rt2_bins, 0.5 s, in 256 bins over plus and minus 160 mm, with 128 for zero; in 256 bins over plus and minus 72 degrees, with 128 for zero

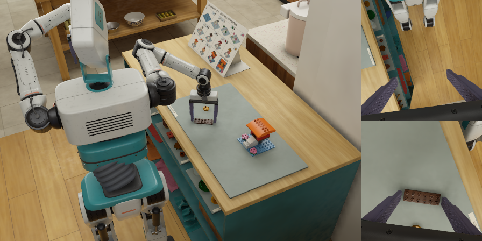R 224 -477 828, 0 0 -100, 46 89 0, 104. L 440 -6 1171, 0 0 -100, 0 100 0, 128. Base. Camera -1179 69 2165, 71 -22 -67, -32 -95 -3

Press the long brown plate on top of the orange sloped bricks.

0 128 128 128 128 128 128 152 128 128 128 128 128 128 0 128 128 128
